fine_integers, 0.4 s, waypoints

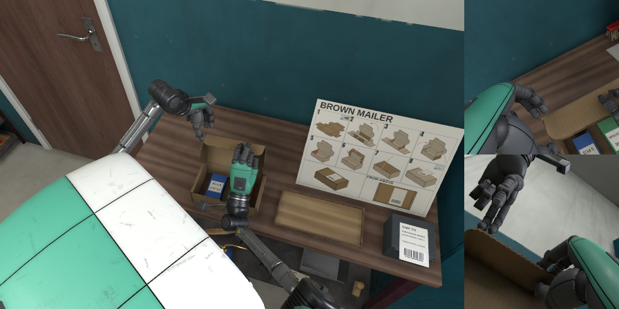R 576 54 973, 99 12 -2, 2 0 100, 0, tips 14 40 122, 23 53 124, 2 52 124, -10 41 58, -21 40 52. L 564 169 1025, -10 -21 -97, -99 -6 11, 43, tips 15 -17 124, 23 -75 125, 6 -76 125, -10 -40 66, -21 -39 60. Base. Camera -12 -122 1737, 57 21 -79, 33 -94 -1
57630,5362,97333,11573,13121,12883,0,1375,4035,12201,2312,5294,12423,180,5246,12391,-965,4112,5751,-2117,3975,5221,56363,16874,102463,21326,-19869,1104,4305,1467,-1749,12438,2348,-7533,12503,625,-7576,12526,-955,-3993,6606,-2135,-3907,5959,0,0,0

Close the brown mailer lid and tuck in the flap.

58439,5339,95781,11512,13034,12858,0,1873,6171,11227,2056,4083,11895,490,3897,11637,-966,4205,5570,-2135,4114,5114,59890,12308,99075,21379,-19877,596,4262,1475,-1758,12440,2344,-7464,12499,651,-7515,12520,-957,-3996,6620,-2097,-3916,5901,-4,0,-3
